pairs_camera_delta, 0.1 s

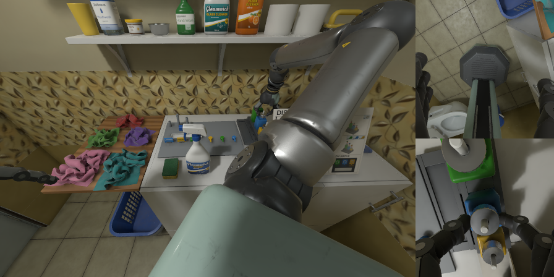R 312 -139 780, 3 60 80, 100 4 -7, 29, tips 0 -24 145, 23 90 139, 0 23 146, -23 90 139. L -392 135 262, 0 74 68, 49 -59 64, 126, tips 0 76 145, 23 -74 147, 0 -74 147, -23 -74 147. Base. Head -61 42. Camera 1408, 0 -74 -68

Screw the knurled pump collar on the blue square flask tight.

R: position x=-1 y=+1 z=+1 rotation rx=-0.6 ry=+18.1 rz=+16.5 grip=-15 thumb thumb_x=+0 thumb_y=+9 thumb_z=-2 index index_x=+0 index_y=-7 index_z=+4 middle middle_x=+0 middle_y=-13 middle_z=-4 ring ring_x=+0 ring_y=-5 ring_z=+3 | L: position x=+0 y=+0 z=+1 | base forward=+0 left=+0 turn_left=+0.0
